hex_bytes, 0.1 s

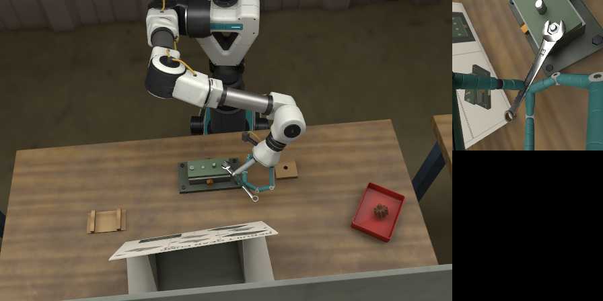R 20 1379 721, -48 83 -29, 71 56 43, 5, tips 0 -11 166, 5 6 163, -4 7 163. Base. Camera 1423, -1 85 53, 100 2 0

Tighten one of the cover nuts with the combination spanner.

8047C88277F786A8B1FFF800800800800800800800800800800800800
